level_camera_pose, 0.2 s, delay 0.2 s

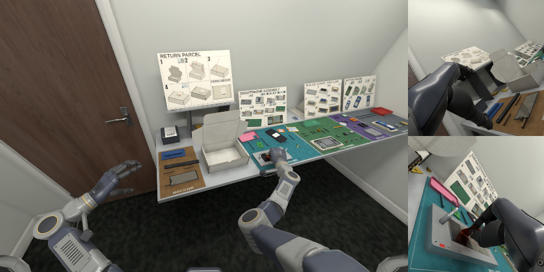R 407 621 562, 22 72 66, -6 -66 75, 0, tips 16 41 123, 17 51 125, 6 45 63, -10 43 56, -22 41 51. L -282 488 311, 51 57 65, -35 82 -45, 96, tips 15 12 123, 21 -106 124, 4 -106 125, -13 -107 122, -28 -104 102. Base. Head 0 40. Camera 663, 0 64 76, 100 0 0
R602655390522572566494434575000t500500500i500500500m500500500r500500500l500500500 L430622328551557565465582455096t500500500i500500500m500500500r500500500l500500500 B500500500 E500500

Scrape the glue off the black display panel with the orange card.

R602656393522572566494434575001t504517493i503480491r500499500
